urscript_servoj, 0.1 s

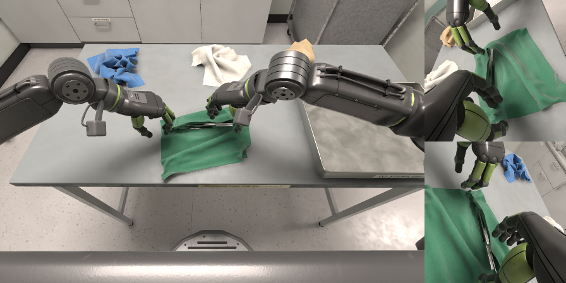R joints 70 39 -75 120 60 -66 28, 423 -34 894, 1 0 -100, 62 79 1, 63, tips 15 8 124, 21 86 125, 4 85 126, -13 86 122, -28 88 109. L joints 57 58 -62 120 83 -61 -13, 403 146 877, 0 -1 -100, -38 93 -1, 28, tips 15 -25 124, 24 -68 126, 6 -69 125, -10 -40 66, -22 -39 60. Torso joints 372. Base. Head 0 58. Camera 91 1 1326, 53 0 -85, 0 -100 0
servoj([1.2174, 0.6845, -1.3032, 2.0888, 1.0552, -1.1507, 0.4808]) # right
rq_move(89) # right
set_thumb([0.015, 0.008, 0.124]) # right
set_index([0.021, 0.086, 0.125]) # right
set_middle([0.004, 0.085, 0.126]) # right
set_ring([-0.013, 0.086, 0.122]) # right
set_little([-0.028, 0.088, 0.109]) # right
servoj([0.9930, 1.0193, -1.0764, 2.0906, 1.4511, -1.0615, -0.2315]) # left
rq_move(180) # left
set_thumb([0.015, -0.025, 0.124]) # left
set_index([0.024, -0.068, 0.126]) # left
set_middle([0.006, -0.069, 0.125]) # left
set_ring([-0.010, -0.040, 0.066]) # left
set_little([-0.022, -0.039, 0.060]) # left
set_torso([0.372])
set_base([0.000, 0.000, 0.0000])
set_head([-0.0016, 1.0126])

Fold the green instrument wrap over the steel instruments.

servoj([1.2170, 0.7315, -1.3000, 2.0918, 1.1727, -1.0973, 0.2907]) # right
rq_move(88) # right
set_index([0.021, 0.085, 0.125]) # right
set_ring([-0.012, 0.085, 0.122]) # right
set_little([-0.028, 0.087, 0.109]) # right
servoj([0.9856, 1.0347, -1.0745, 2.1387, 1.4532, -1.0632, -0.2238]) # left
set_index([0.024, -0.069, 0.126]) # left
set_little([-0.021, -0.039, 0.060]) # left
